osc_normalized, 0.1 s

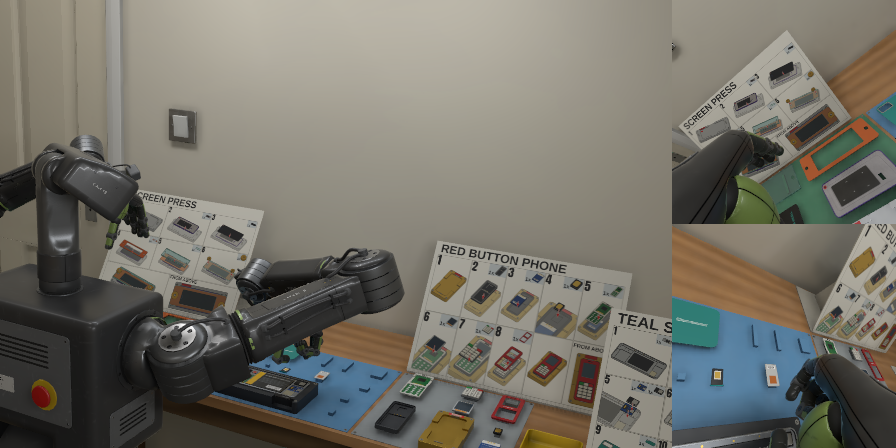R 463 -197 57, 0 1 -100, 84 -55 -1, 18, tips 17 24 107, 17 70 108, 6 43 74, -10 41 66, -21 39 60. L 472 235 246, 0 0 -100, -100 0 0, 96, tips 15 12 123, 21 -106 124, 4 -106 125, -13 -107 122, -28 -104 102. Base. Camera -855 -837 726, 89 39 -25, 41 -91 6

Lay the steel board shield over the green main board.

[0.032, -0.013, -0.008, 0.001, 0.001, -0.117, 0.63, -0.002, -0.007, 0.000, 0.001, -0.012, 0.000, 0.000, 0.000, 0.000, 0.000, 0.000, 0.000, 0.000, 0.000, 0.000, 0.000, 0.000, 0.000, 0.000, 0.000, 0.000, -1.00, 0.000, 0.000, 0.000, 0.000, 0.000, 0.000, 0.000, 0.000, 0.000, 0.000, 0.000, 0.000, 0.000, 0.000, 0.000, 0.000, 0.000, 0.000]
